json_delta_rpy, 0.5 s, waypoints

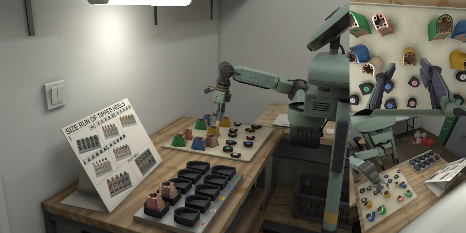R 659 -208 946, 17 2 -98, 5 -100 -1, 60. Base. Camera 82 1337 1451, 44 -85 -29, -89 -46 -2

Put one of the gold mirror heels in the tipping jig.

{"arm": {"position": {"x": 4.8, "y": -4.7, "z": -36.1}, "rotation": {"roll": -0.4, "pitch": -0.2, "yaw": -0.1}}, "base": {"forward": 0.1, "left": 0.0, "turn_left": 0.0}}
